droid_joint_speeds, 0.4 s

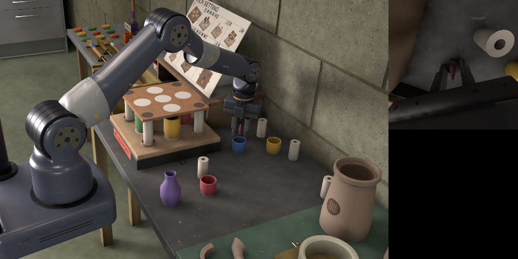R joints -5 65 51 0 65 -32, 664 57 16, -1 0 -100, 61 -79 -1, 27. Torso joints 431. Base. Camera -187 -949 760, 48 72 -49, 84 -54 3

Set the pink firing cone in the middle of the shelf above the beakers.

[-0.02, -0.31, 0.07, 0.00, 0.23, 0.09, 0.80, 0.000, 0.000, 0.000, 0.000]
